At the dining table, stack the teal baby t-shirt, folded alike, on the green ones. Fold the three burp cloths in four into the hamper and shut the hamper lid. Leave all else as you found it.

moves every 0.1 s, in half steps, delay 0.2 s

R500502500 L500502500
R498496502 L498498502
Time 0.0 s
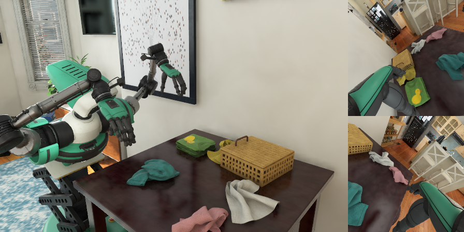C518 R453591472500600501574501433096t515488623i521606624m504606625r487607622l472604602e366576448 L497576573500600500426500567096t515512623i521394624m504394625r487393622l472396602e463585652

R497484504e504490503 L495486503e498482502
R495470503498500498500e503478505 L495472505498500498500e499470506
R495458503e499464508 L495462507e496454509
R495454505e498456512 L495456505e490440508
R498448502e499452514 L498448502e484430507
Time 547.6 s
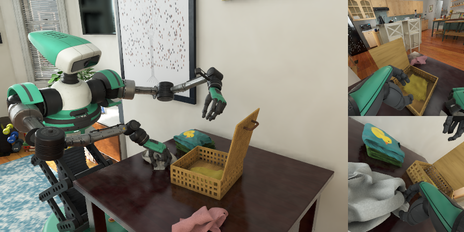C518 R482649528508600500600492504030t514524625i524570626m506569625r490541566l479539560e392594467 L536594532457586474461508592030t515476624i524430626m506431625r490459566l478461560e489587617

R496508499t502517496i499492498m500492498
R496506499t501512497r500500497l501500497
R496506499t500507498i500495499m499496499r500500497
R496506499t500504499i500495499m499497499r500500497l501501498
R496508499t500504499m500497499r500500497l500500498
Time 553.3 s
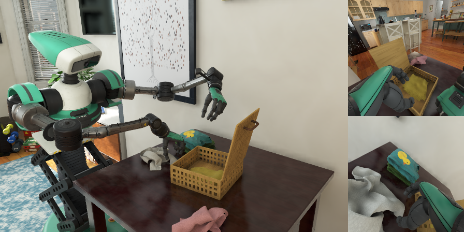C518 R497641536503600502579496561058t515510624i524583625m506583625r490540566l478539560e403591480 L536594532457586474461508592045t515483624i524423626m506423625r490459566l478461560e489587617

R500520500
R500512500
hold
hold
hold
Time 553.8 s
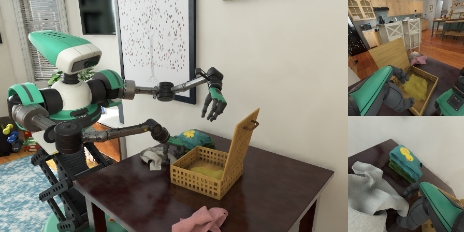C518 R497647536503600502579496561058t515510624i524583625m506583625r490540566l478539560e403594480 L536594532457586474461508592045t515483624i524423626m506423625r490459566l478461560e489587617

R500504500
R500508500
R500510500
R500512500
R498512500
R498512500
R500502500
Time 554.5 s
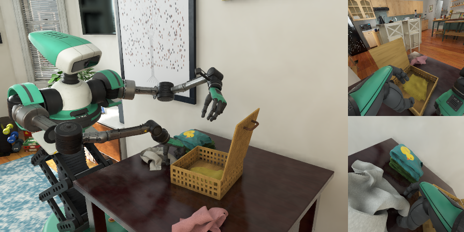C518 R497649536503600502579496561058t515510624i524583625m506583625r490540566l478539560e403595481 L536594532457586474461508592045t515483624i524423626m506423625r490459566l478461560e489587617

hold
hold
hold
hold
hold
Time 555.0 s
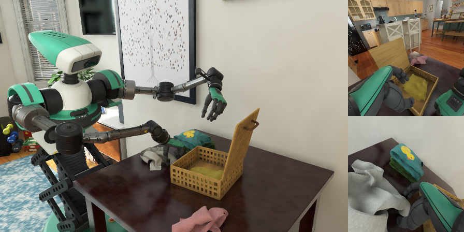C518 R497649536503600502579496561059t515510624i524583625m506583625r490540566l478539560e403595481 L536594532457586474461508592045t515483624i524423626m506423625r490459566l478461560e489587617

Rt500504500i500496500m500497500
Rt500506500i500494500m500495500
hold
Rt500505500i500495500m500495500
Rt500504500i500495500m500495500
Rt500504500m500495500
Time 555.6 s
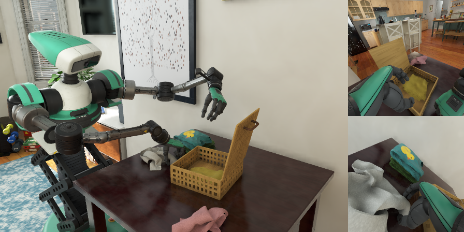C518 R497649536503600502579496561049t515515624i524578625m506579625r490540566l478539560e403595481 L536594532457586474461508592045t515483624i524423626m506423625r490459566l478461560e489587617

Rt500504500i500496500m500495500
Rt500504500i500496500m500495500
Rt500504500i500496500m500496500
Rt500504500i500496500m500496500
Rt500504500i500496500m500496500
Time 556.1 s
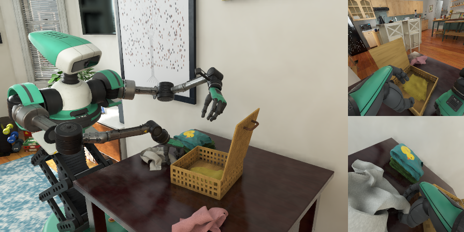C518 R497649536503600502579496561037t515519624i524572625m506571625r490540566l478539560e403595481 L536594532457586474461508592045t515483624i524423626m506423625r490459566l478461560e489587617

Rt500504500i500496500m500496500
Rt500505500i500496500m500496500
Rt500505500i500496500m500496500
Rt500505500i500496500m500496500
Rt500505500i500496500m500495500
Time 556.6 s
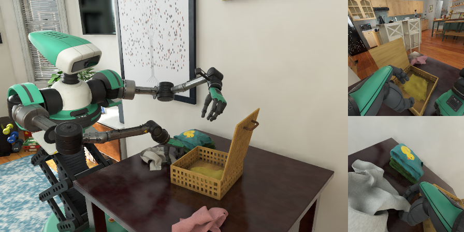C518 R497649536503600502579496561024t515525624i524565625m506565625r490540566l478539560e403595481 L536594532457586474461508592045t515483624i524423626m506423625r490459566l478461560e489587617

Rt500505500i500496500m500495500
Rt500505500i500496500m500495500
Rt500505500i500496500m500495500
Rt500505500i500496500m500495500
Rt500505500i500496500m500495500
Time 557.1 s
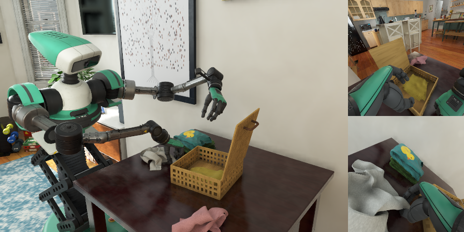C518 R497649536503600502579496561011t515532625i524558625m506557625r490540566l478539560e403595481 L536594532457586474461508592045t515483624i524423626m506423625r490459566l478461560e489587617

Rt500506500i500495500m500495500
Rt500506500i500495500m500495500
Rt500507500i500495500m500495500
Rt500508499i500494499m500495499
Rt500509498i499496499m500496498
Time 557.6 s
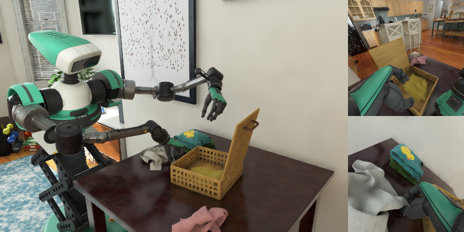C518 R497649536503600502579496561001t515536625i524553626m506552626r490540566l478539560e403595481 L536594532457586474461508592045t515483624i524423626m506423625r490459566l478461560e489587617

Rt501516494i498493497m499492495r500501498l501501498
Rt501523492i497490496m498488494r500500497
Rt502525491i497490496m498487494r500500497l501500497
Ri497492497r500500497l501500497
Rr500500497
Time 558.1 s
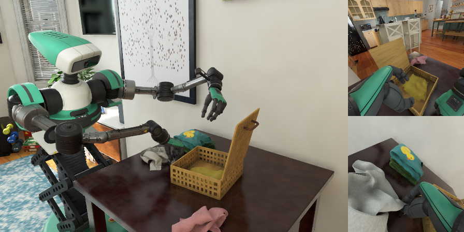C518 R497649536503600502579496561000t515537626i524549625m506552627r490541564l479540558e403595481 L536594532457586474461508592045t515483624i524423626m506423625r490459566l478461560e489587617

R500504498r500500497l500500498
Rr500500497l500500498
Rl500500498
Rr500501497l500501498
Rl500501498
R502502498
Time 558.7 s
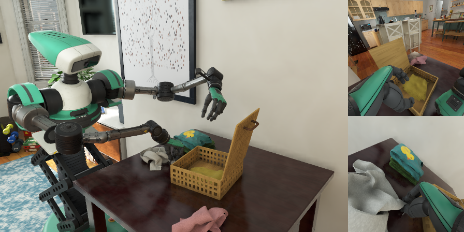C518 R497649536503600502579496561000t515537626i524549625m505551627r490540559l479540554e403595481 L536594532457586474461508592045t515483624i524423626m506423625r490459566l478461560e489587617

Rr500501499l500501499
Rl500501499
Rr499502499
hold
hold
R500502500
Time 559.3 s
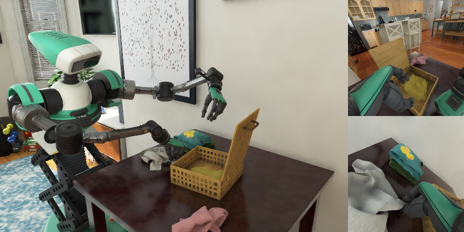C518 R498649536503600502579496561000t515537626i524549625m505551627r490542556l478541551e403595481 L536594532457586474461508592045t515483624i524423626m506423625r490459566l478461560e489587617

hold
hold
hold
R502502498
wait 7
R498498500
R498492500
R496484499
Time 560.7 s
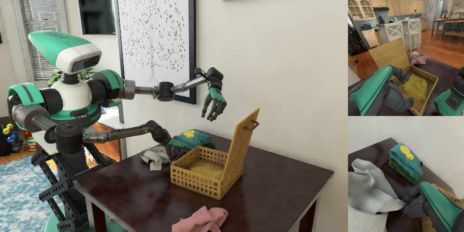C518 R498649536503600502579496561000t515537626i524549625m505551627r490543556l478542551e403595481 L536594532457586474461508592045t515483624i524423626m506423625r490459566l478461560e489587617

R494480499
R494478497
R496478497
R496478497
R494480499
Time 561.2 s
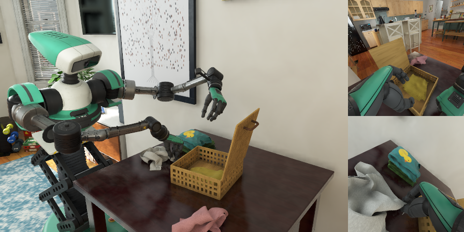C518 R497644535503600502579496561000t515537626i524549625m505551627r490543556l478542551e403593479 L536594532457586474461508592045t515483624i524423626m506423625r490459566l478461560e489587617

R494480499
R496478497
R496482499
R496490499
hold
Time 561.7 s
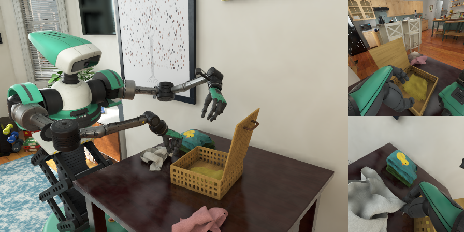C518 R496637534503600502579496561000t515537626i524549625m505551627r490543556l478542551e402591478 L536594532457586474461508592045t515483624i524423626m506423625r490459566l478461560e489587617

R500500500
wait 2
R494490501500504500500
R488476500500508500500
R482464499498510498500e489468480
R478456498498514498500
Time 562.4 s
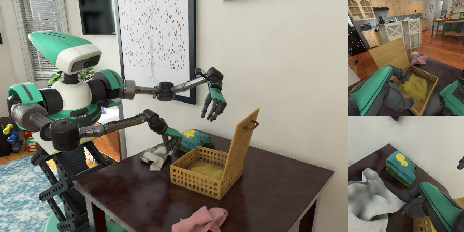C518 R495635535503600502580496560000t515537626i524549625m505551627r490543556l478542551e402590477 L536594532457586474461508592045t515483624i524423626m506423625r490459566l478461560e489587617

R476450498498516498500
R474446495498518498500
R475444491496518497500
R476446488496518497500
R478450484496520497500
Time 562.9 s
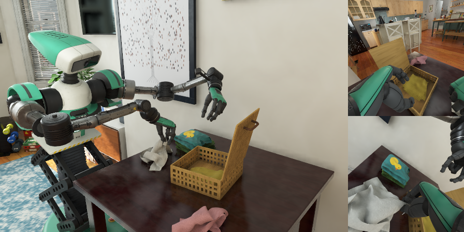C518 R489623534506600500587495549000t515537626i524549625m505551627r490543556l478542551e398582471 L536594532457586474461508592045t515483624i524423626m506423625r490459566l478461560e489587617

R479452482496522497500e488458488
R481454480494522497500 L498502502
R482456478494522497500
R480456476494524497500 L497502504
R478458476494524497500 L495502503
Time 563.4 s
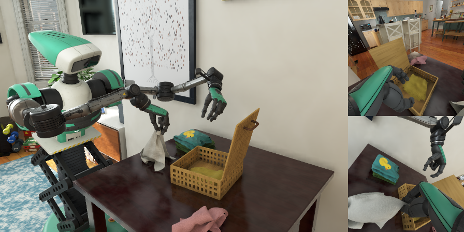C518 R484608529508600495595494531000t515537626i524549625m505551627r490543556l478542551e394572466 L536594532457586474461508592045t515483624i524423626m506423625r490459566l478461560e489587617

R480458474494524497500 L495502505
R481460472494524497500 L495500505
R481460472492522497500 L495500505
R479460470492522497500e484460497 L493502505
R479460470492524499500 L493502505500498502500
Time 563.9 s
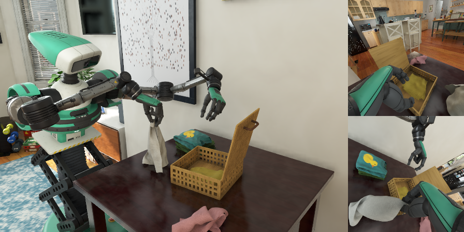C518 R479597522509599489599492511000t515538626i524549625m505550627r490543556l478542551e390565464 L535594533457586474461508592045t515483624i524423626m506423625r490459566l478461560e489588619

R481458470492524499500 L491502504497496504500
R482458466492522499500 L489504504497494506500
R482458462490522498500 L485502503497492506500
R483458460490522500500 L480502498497492506500
R485458461490522500500 L476502498497492506500
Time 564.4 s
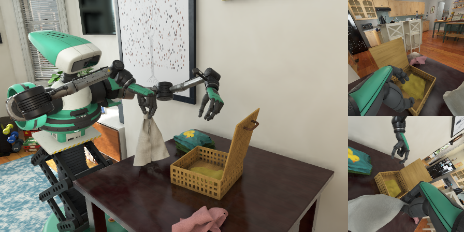C518 R473585512508597479599489488000t515538626i524550625m505550627r490543556l478542551e386556464 L533594534455585471459509591045t515483624i524423626m506423625r490459566l478461560e488588622

R485460459490522498500 L472502497497492506500
R485460459490524498500 L468502496497492508500
R487460461490524498500 L467502494497492508500
R488462463490522500500e492466513 L467502494495492505500
R488464467489522502500 L467504492495492507500
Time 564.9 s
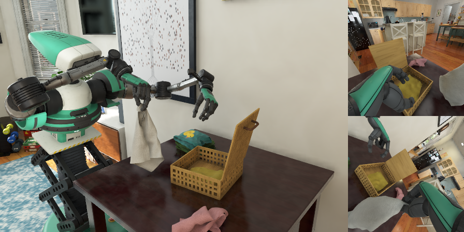C518 R469573500504595469594486469000t515538626i524550625m505550627r490543556l478542551e384549465 L526594533453581465451509587045t515483624i524423626m506423625r490459566l478461560e485589630

R489464472489522502500 L463506489494492509500
R490466476489520504500e497458526 L458506484494490509500
R490470478489520506500e494450531 L453508481494490509500
R489470480489520506500e494452533 L451510479494490509500
R493476482489516506500e492458531 L453512479495492507500
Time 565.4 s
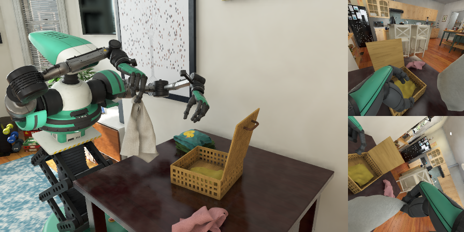C518 R466563491494591460586484452000t515538626i524550626m505550627r490543556l478542551e382540469 L516595530451576458443509582045t515483624i524423626m506423625r490459566l478461560e482587637

R494482487491514504500e495466528 L463510481495494505500
R496488491495510503500e498476522 L472508485495494505500
R499494496498506502500e498486514 L483506493
hold
L500500500
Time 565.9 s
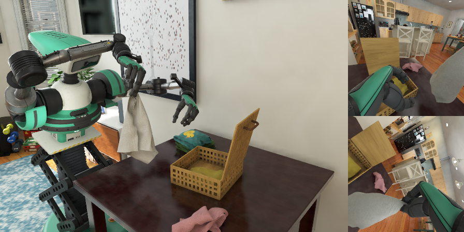C518 R464556486484587454579484441000t515538626i524550626m505550627r490543556l478542551e381531476 L505597524450571450437509577045t515483624i524423626m506423625r490459566l478461560e479585642

hold
hold
hold
hold
hold
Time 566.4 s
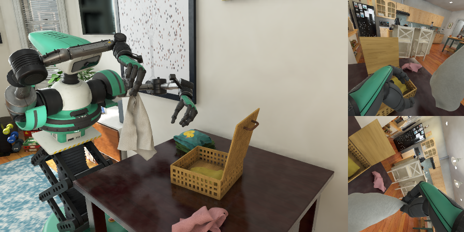C518 R464556486483587454578483440000t515538626i524550626m505550627r490543556l478542551e381530477 L504597524450570450436509577045t515483624i524423626m506423625r490459566l478461560e479585642

hold
hold
hold
hold
hold
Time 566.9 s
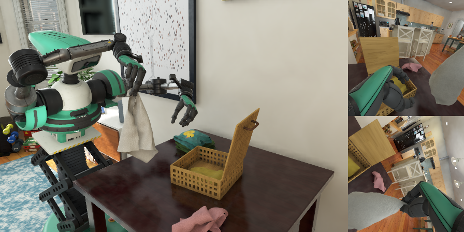C518 R464556486483587454578483440000t515538626i524550626m505550627r490543556l478542551e381530477 L504597524449570450436509577045t515483624i524423626m506423625r490459566l478461560e479585642

hold
hold
hold
hold
hold
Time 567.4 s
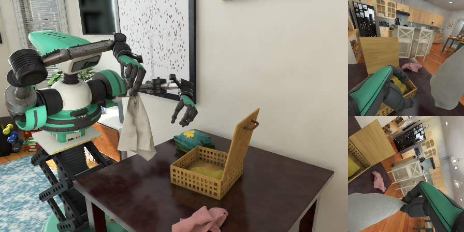C518 R464556486483587454578483440000t515538626i524550626m505550627r490543556l478542551e381530477 L504597524449570450436509577045t515483624i524423626m506423625r490459566l478461560e479585642

hold
hold
hold
hold
hold
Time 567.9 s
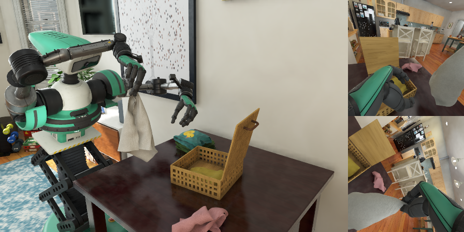C518 R464556486483587454578483440000t515538626i524550626m505550627r490543556l478542551e381530477 L504597524449570450436509577045t515483624i524423626m506423625r490459566l478461560e479585642

hold
hold
hold
hold
hold
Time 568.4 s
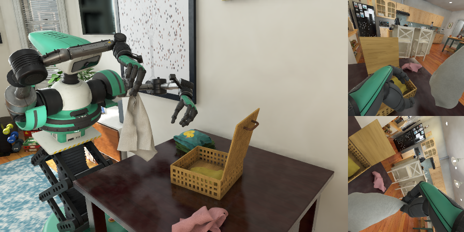C518 R464556486483587454578483440000t515538626i524550626m505550627r490543556l478542551e381530477 L504597524449570450436509577045t515483624i524423626m506423625r490459566l478461560e479585642

hold
hold
hold
hold
hold
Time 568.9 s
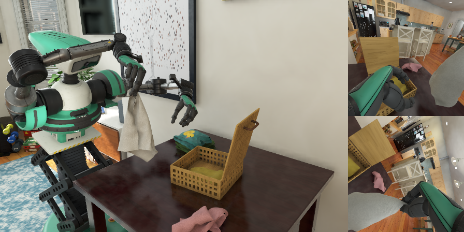C518 R464556486483587454578483440000t515538626i524550626m505550627r490543556l478542551e381530477 L504597524449570450436509577045t515483624i524423626m506423625r490459566l478461560e479585642

hold
hold
hold
hold
hold
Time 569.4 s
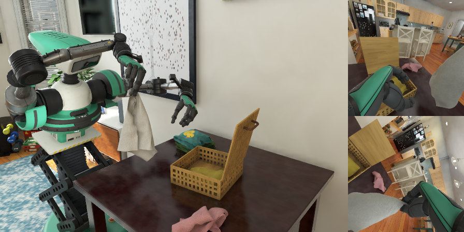C518 R464556486483587454578483440000t515538626i524550626m505550627r490543556l478542551e381530477 L504597524449570450436509577045t515483624i524423626m506423625r490459566l478461560e479585642

hold
hold
hold
hold
hold
hold
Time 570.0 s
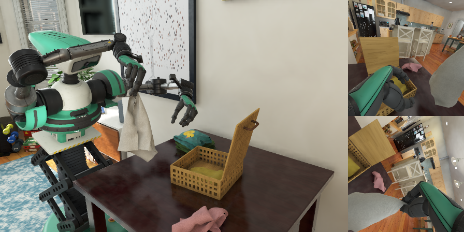C518 R464556486483587454578483440000t515538626i524550626m505550627r490543556l478542551e381530477 L504597524449570450436509577045t515483624i524423626m506423625r490459566l478461560e479585642

hold
hold
hold
R498498500500502498500 L498504500498498502500
R496494497501506496500 L496506497495494503500
R496490497503510496500 L493506495493490505500
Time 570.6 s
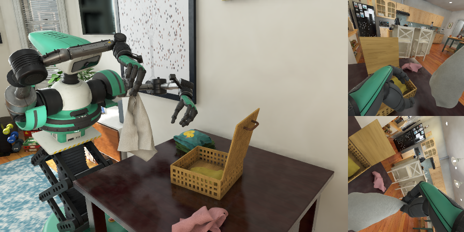C518 R464556486483587454578483440000t515538626i524550626m505550627r490543556l478542551e381530477 L504597524449570450436509577045t515483624i524423626m506423625r490459566l478461560e479585642

R494488499503512494500 L491508494493488507500
R494486499503512494500 L491510494490486508500
R494484497503514494500e495482515 L491510494488486510500
R492484497503516492500e493478519 L489510492488486510500
R492484497503516492500e493482517 L489510492488484508500
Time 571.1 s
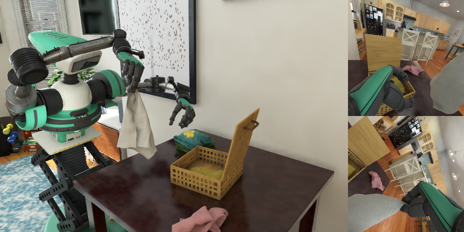C518 R463552486483589457572482433000t515538626i524550626m505550627r490543556l478542551e381529478 L503598522451564441429510570045t515483624i524423626m506423625r490459566l478461560e477583645

R493486495503516494500e498488514 L489514492490484508500
R495484495503514492500e500490512 L489512492490484510500
R494486497503514492500 L487512492488484510500
R494488497503516494500 L487512492488484508500
R494486499503516494500 L487510492488486508500
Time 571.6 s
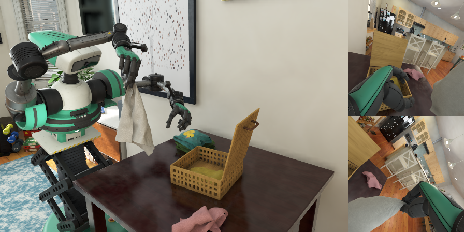C518 R461547485483591463559479422000t515538626i524550626m505550627r490543556l478542551e380525482 L500601519456552427418510556045t515483624i524423626m506423625r490459566l478461560e475580648

R494488497503514492500 L489512492488486510500
R494488497501512492500 L489512492488486508500
R494490497501510494500 L487510492487488504500
R494490499501510496500 L487510492486490501500
R494490499501512496500 L485512491486490501500
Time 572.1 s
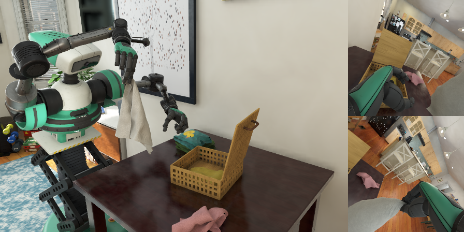C518 R460544484484593468547478414000t516538626i524550626m505550627r490543556l478542551e381524484 L497603516463540416411509544045t515483624i524423626m506423625r490459566l478461560e474580649

R494490499499512494500 L485512491484488501500e494544501
R494490497499512494500e496488513 L485512493482488501500e484570501
R494488497499512494500e493484517 L487512496481488503500e474590499
R494486499501512492500e493484519 L487514496481486503500e465600494
R494488499501512492500e495486517 L485516493482486501500e455602488
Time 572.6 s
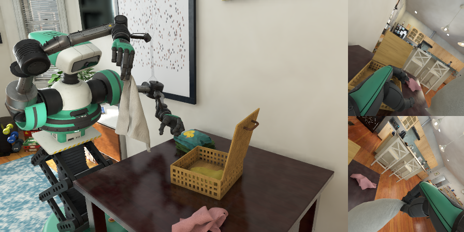C518 R459541483485594469537477410000t516538626i524550626m505550627r490543556l478542551e381523486 L494605513470528409407514534045t515483624i524423626m506423625r490459566l478461560e473592649

R492490497499512494500e495486517 L483514491484488501500e450598483
R492490497499512494500e495488519 L481514493484488501500e445590478
R494490499501512494500e496488520 L481516493483486503500e438584475
R494490499501512494500e496488520 L481514493483488503500e434576470
R494490499501512494500e497490518 L481512493484490501500e432566470
